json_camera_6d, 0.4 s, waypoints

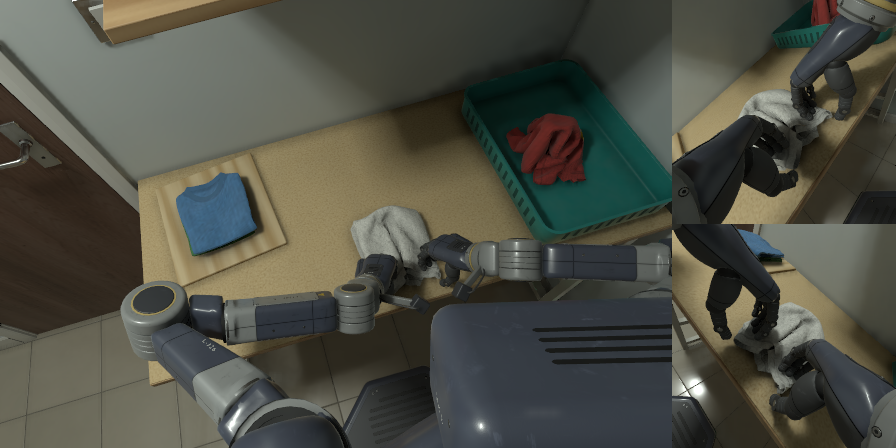R 217 108 900, -4 55 83, -63 -66 41, 36, tips 15 21 125, 21 72 125, 4 72 125, -13 73 121, -28 75 110. L 117 134 887, 26 47 85, -17 88 -44, 36, tips 15 -21 124, 21 -72 125, 4 -72 125, -12 -72 122, -28 -74 109. Base. Camera 1687, -9 -46 -88
{"right": {"position": [0.217, 0.108, 0.900], "rotation": [-0.772, 0.511, -0.379, -0.634, -0.657, 0.407], "gripper": 0.036, "thumb": [0.015, 0.021, 0.125], "index": [0.021, 0.072, 0.125], "middle": [0.004, 0.072, 0.125], "ring": [-0.013, 0.073, 0.121], "little": [-0.028, 0.075, 0.110]}, "left": {"position": [0.117, 0.134, 0.887], "rotation": [0.951, 0.035, -0.308, -0.174, 0.883, -0.436], "gripper": 0.036, "thumb": [0.015, -0.021, 0.124], "index": [0.021, -0.072, 0.125], "middle": [0.004, -0.072, 0.125], "ring": [-0.012, -0.072, 0.122], "little": [-0.028, -0.074, 0.109]}, "base": [0.000, 0.000, 0.000]}

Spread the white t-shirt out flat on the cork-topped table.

{"right": {"position": [0.218, 0.111, 0.906], "rotation": [-0.772, 0.511, -0.378, -0.635, -0.657, 0.407], "gripper": 0.033, "thumb": [0.015, 0.024, 0.125], "index": [0.021, 0.070, 0.125], "middle": [0.004, 0.070, 0.125], "ring": [-0.013, 0.071, 0.121], "little": [-0.028, 0.073, 0.110]}, "left": {"position": [0.118, 0.137, 0.893], "rotation": [0.951, 0.037, -0.307, -0.175, 0.883, -0.436], "gripper": 0.033, "thumb": [0.015, -0.024, 0.124], "index": [0.021, -0.070, 0.125], "middle": [0.004, -0.070, 0.125], "ring": [-0.012, -0.070, 0.122], "little": [-0.028, -0.072, 0.109]}, "base": [0.000, 0.000, 0.000]}
